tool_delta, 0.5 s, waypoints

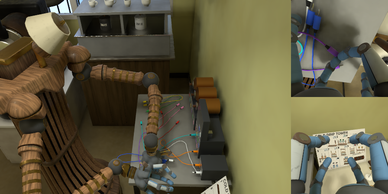R 71 1083 616, 94 18 -28, -33 70 -64, 77, tips 0 -48 179, 48 0 178, 0 48 179, -48 0 179. L -15 1308 854, 0 100 0, 81 0 -58, 0, tips 0 8 161, 122 0 173, 0 -8 161, -120 0 175. Base. Camera 1328, -3 64 77, 100 5 0

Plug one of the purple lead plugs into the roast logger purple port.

R500500500500500500499t500501500i500500500m500500500r500500500 L542489448500496460500t500487488i493500504m500521480r504500502 B500500500
